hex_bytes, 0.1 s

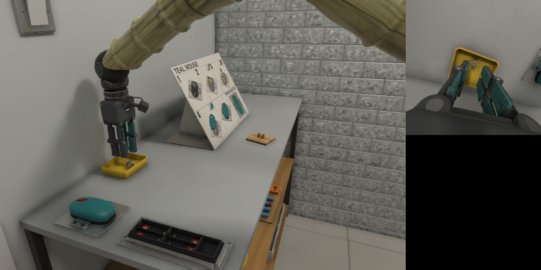R -233 349 755, 1 100 0, -39 0 -92, 28. Camera 1178, -1 38 92, 100 2 0

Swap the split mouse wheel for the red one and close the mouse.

8607FE743800800800644
